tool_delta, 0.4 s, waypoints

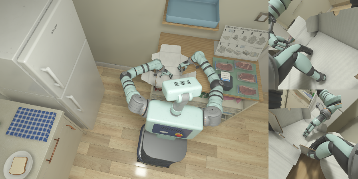R 408 1310 824, -2 98 -17, -99 0 11, 8, tips 13 29 105, 17 50 105, 3 50 105. L 269 1356 784, 2 100 0, -99 2 14, 81, tips 13 6 103, 18 -89 104, 3 -90 105. Base. Camera 2250, -1 90 44, 100 1 0

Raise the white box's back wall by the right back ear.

R500500500500500500492t500508500i500492500m500492500 L502502507498501501499t500500500i501499500m502507502 B500500500
